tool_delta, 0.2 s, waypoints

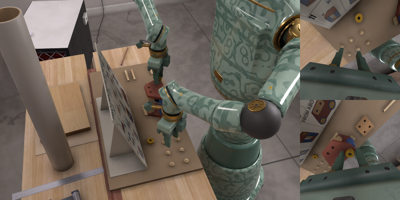R 9 809 960, 0 100 0, 35 0 94, 36. L 49 845 670, 0 100 -1, 58 1 81, 40. Base. Camera 959, -2 70 72, 100 3 0

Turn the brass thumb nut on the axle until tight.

R500500499501500446500 L500500500 B500500500
